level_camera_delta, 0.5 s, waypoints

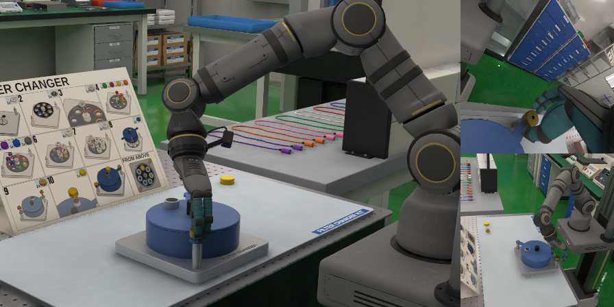R -34 435 1158, -1 100 0, 21 0 -98, 34, tips 13 16 104, 20 62 105, 6 63 105. Base. Camera 537, 1 26 97, 100 -4 0

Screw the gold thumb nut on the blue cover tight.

R500501501502415499489t500506500i500496500m500494500 B500500500
